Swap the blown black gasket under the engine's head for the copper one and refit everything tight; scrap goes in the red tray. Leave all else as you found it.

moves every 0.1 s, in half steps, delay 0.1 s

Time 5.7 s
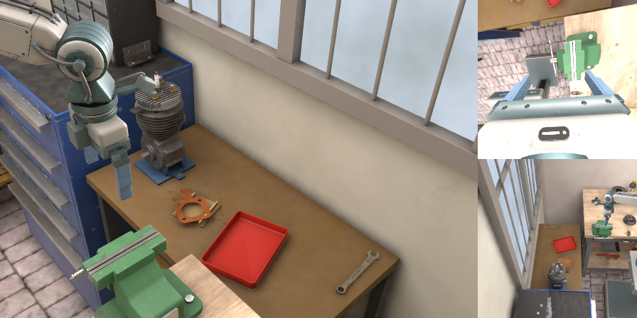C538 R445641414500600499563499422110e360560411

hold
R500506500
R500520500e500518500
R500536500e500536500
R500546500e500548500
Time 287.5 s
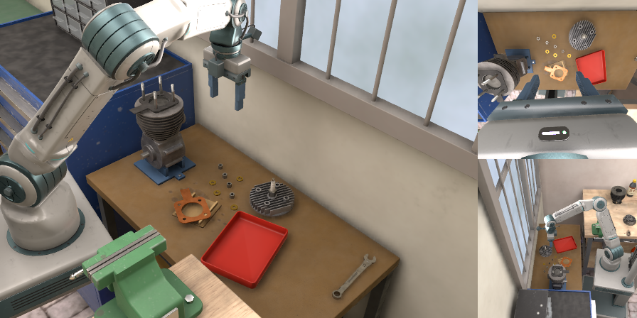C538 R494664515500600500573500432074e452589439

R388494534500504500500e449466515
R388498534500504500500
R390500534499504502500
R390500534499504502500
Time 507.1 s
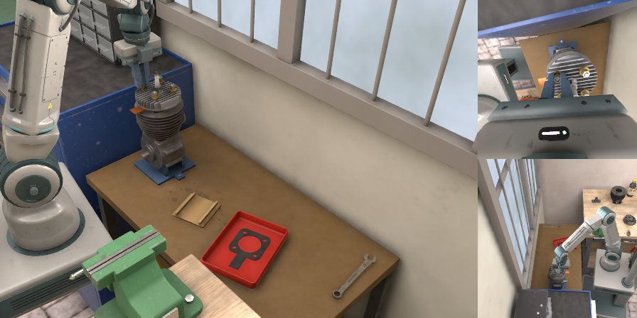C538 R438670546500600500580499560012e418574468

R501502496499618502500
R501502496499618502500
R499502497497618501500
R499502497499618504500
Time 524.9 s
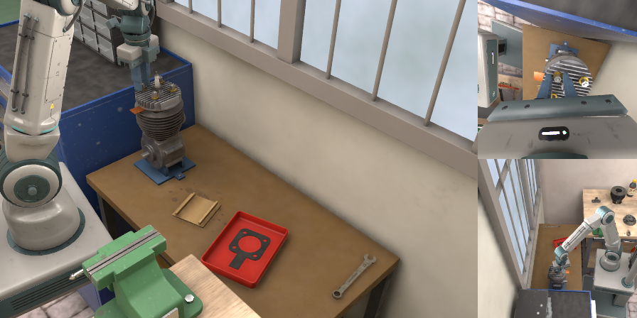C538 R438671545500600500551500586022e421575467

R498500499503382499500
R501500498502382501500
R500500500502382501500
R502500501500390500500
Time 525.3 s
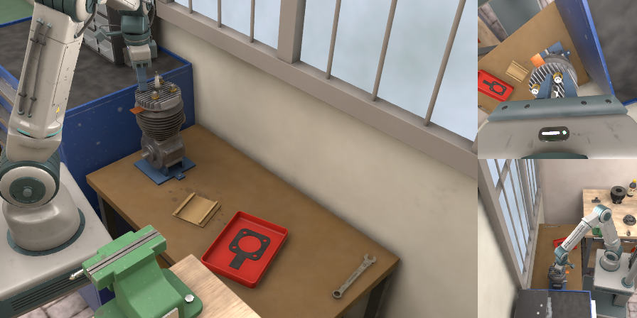C538 R438671545500600500471500596022e428577465

R500498500501430498500
R500498500500472500500
hold
R500502500500500500478
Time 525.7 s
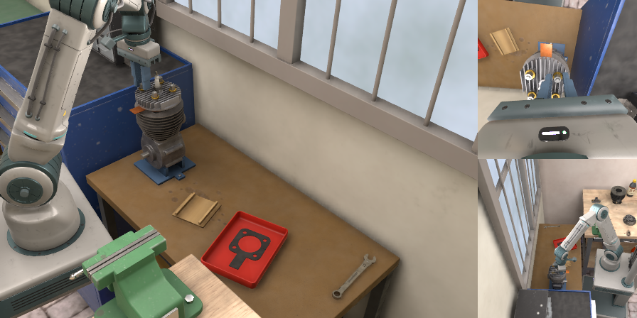C538 R438671545500600500420500560022e433579464

hold
hold
hold
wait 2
R501500498500546500500
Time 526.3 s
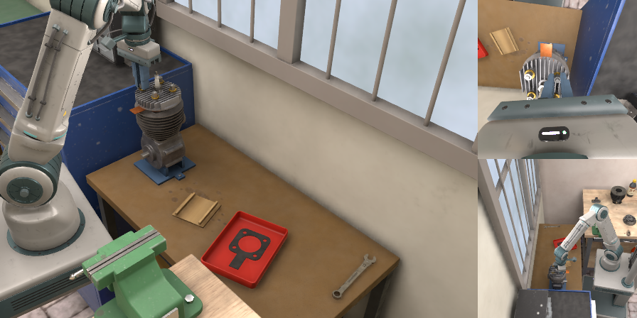C538 R438671545500600500420500560012e433579464

R501500498500592500500
R501500498500618500500
R501500498499618502500
R501500498499618502500
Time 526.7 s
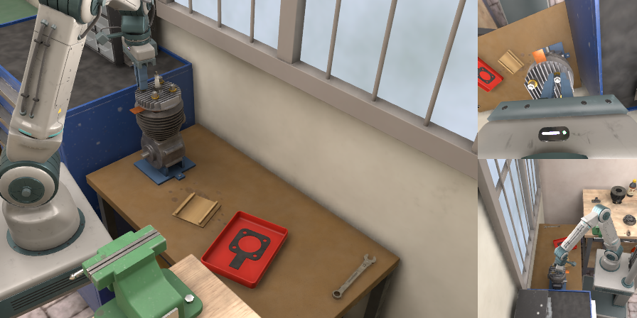C538 R438671545500600500459500591012e427577465

R501500498499618502500
R501500498497620501500
R501500498497620501500
R501500498497618501500
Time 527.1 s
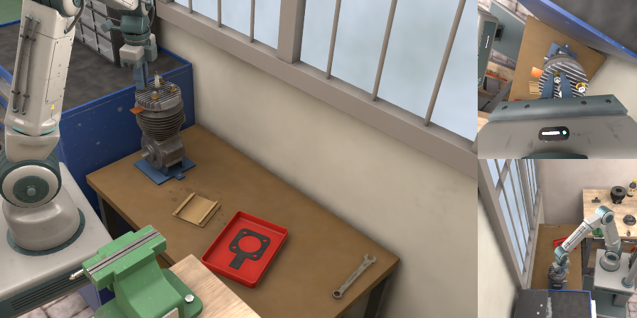C538 R438671545500600501540499592012e421575467

R501500498497618501500
R501500498499618502500
R501500498499618502500
R501500498499616502500
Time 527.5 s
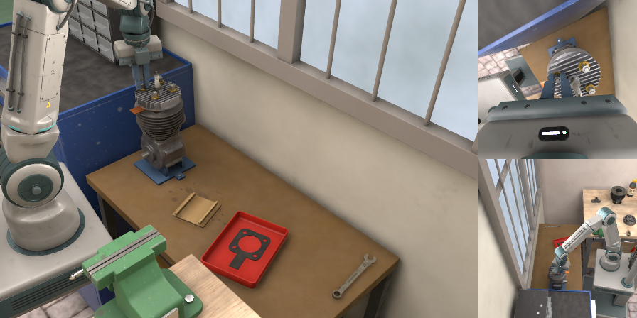C538 R438671545500600501595499532012e417574468

R501500498499618502500
R501500498499618504500
R501500498499618504500
R501500498499618504500
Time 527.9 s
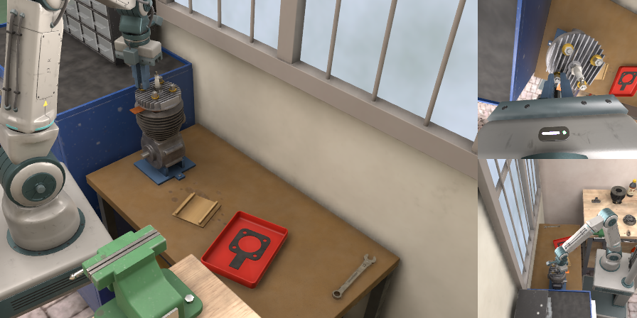C538 R438671545501600501588500452012e414574469

R501500498499618502500
R501500498499618502500
R501500498499618502500
R501500498499618502500
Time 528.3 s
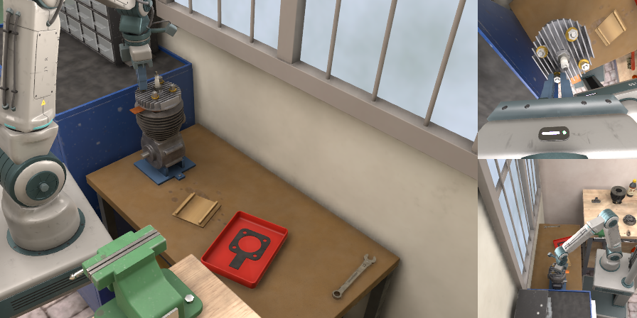C538 R438671545501600500523500403012e412573470

R501500498499618504500
R500500500499618504500
R500500500499616502500
R500500500499616502500
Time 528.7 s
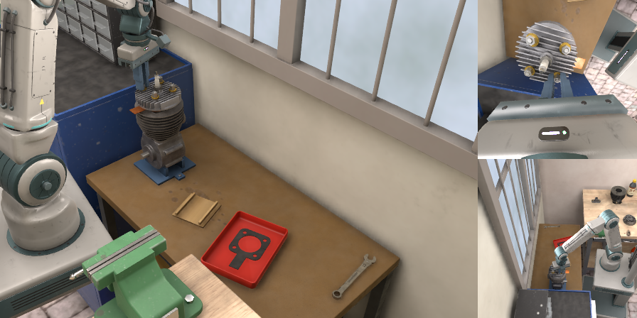C538 R438671545500600500444500417012e410573471

R500500500499610502510e500500500
R500500500499572502500
R501500498500522500500
R500500500500460500500
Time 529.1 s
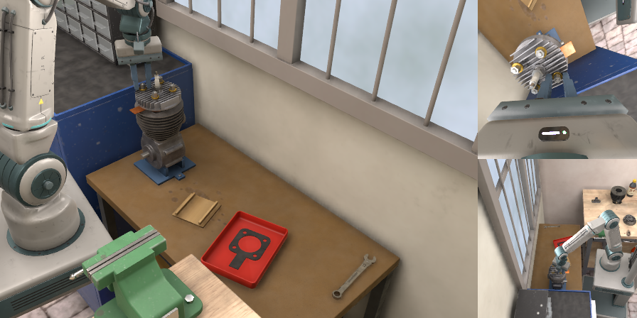C538 R438671545500600500404500471022e410573471

R500500500500412500500
R500500500500388500500
R498500499501382498500
R498500499501382498500
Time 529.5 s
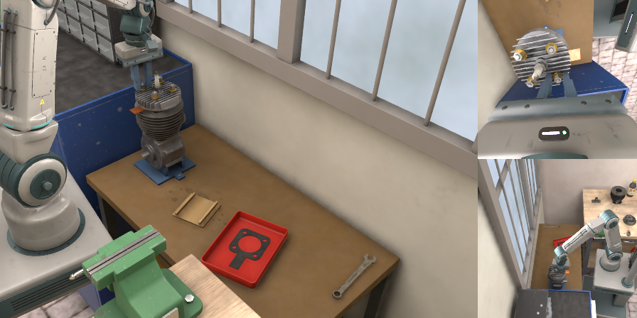C538 R438671545500600500427500432022e411573471

R500500500500390500500
R502500501500428500500
hold
hold
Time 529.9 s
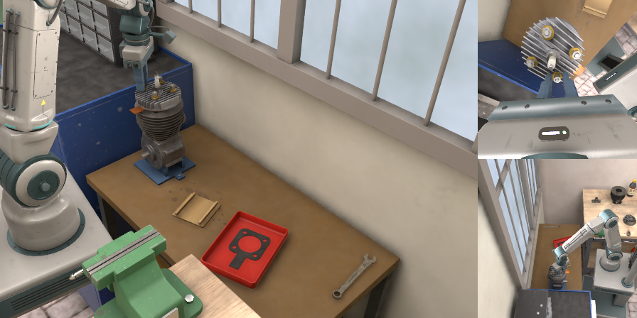C538 R438671545500600500486500401022e412573471

R498500499500500500478
hold
hold
hold
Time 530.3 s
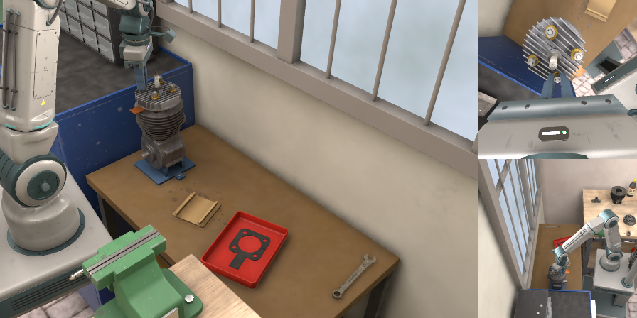C538 R438671545500600500492500400012e412573471

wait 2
R501500498500534500500
R501500498499570502500
R501500498499588502500
R500500500500586500500
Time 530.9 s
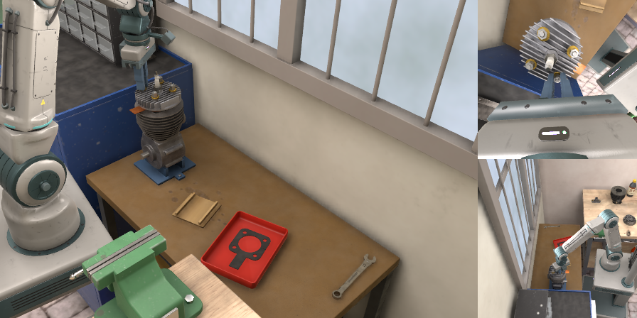C538 R438671545500600500469500405012e411573471

R500500500500572500500
R500500500500558500500
R500500500500534500500
R500500500500516500500
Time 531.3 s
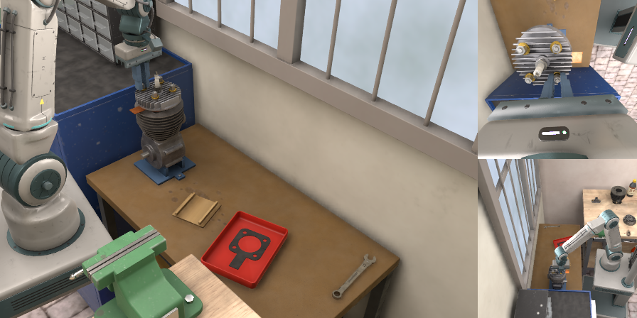C538 R438671545500600500427500431012e410573471

hold
hold
R500500500500504500512
hold
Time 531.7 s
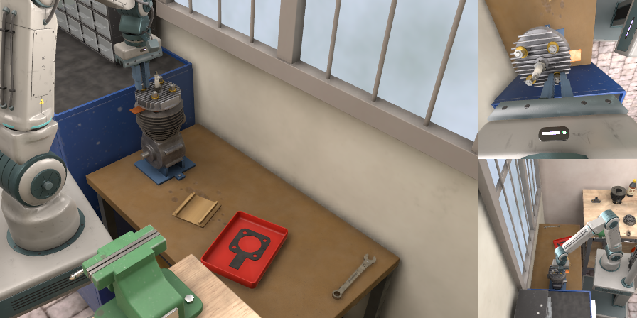C538 R438671545500600500424500435012e410573471

hold
hold
hold
hold
R501484498
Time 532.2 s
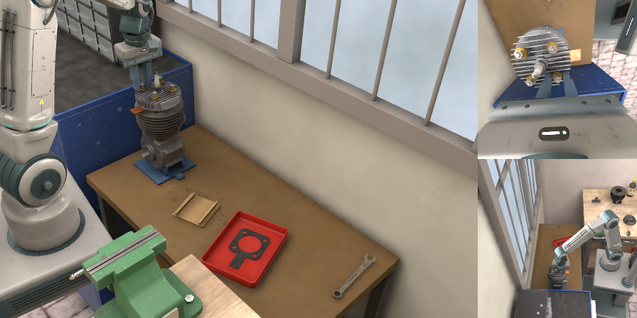C538 R438671545500600500423500437024e410573471

R501464498
R501436498499506502500
R507422494499514502526
R534430473500518500500
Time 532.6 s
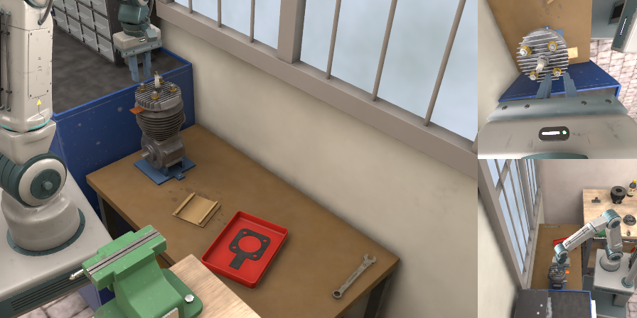C538 R438664545500600500422500438024e408572469

R561452449500522500500
R580476432500522500500
R586492428500520500500
R587500426500518500500
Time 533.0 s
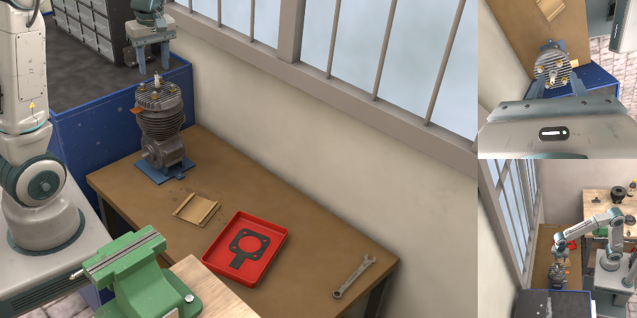C538 R450653534500600500413500451050e406571463

R587500426500518500500
R587502426500520500500
R587500426498520499500
R587500426498520499500
